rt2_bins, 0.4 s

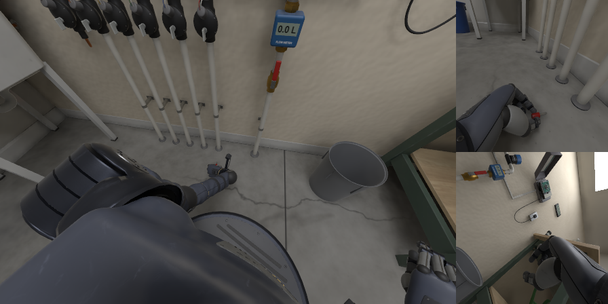R 385 -311 436, 94 -13 -32, 35 31 88, 11, tips 15 28 125, 16 64 125, 6 44 75, -10 40 66, -21 39 60. L 460 394 14, 56 32 -77, 49 -87 0, 1, tips 16 -33 124, 16 -55 125, 6 -43 72, -9 -40 64, -21 -39 57. Base. Head 36 55. Camera 108 42 867, 46 34 -82, 59 -81 0

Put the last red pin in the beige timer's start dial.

0 128 128 128 128 128 128 227 128 128 128 128 128 128 128 128 128 128 128 128 128 128 128 128 128 130 128 128 128 255 128 132 130 128 124 130 128 128 126 128 128 125 128 128 126 128 128 128 128 128
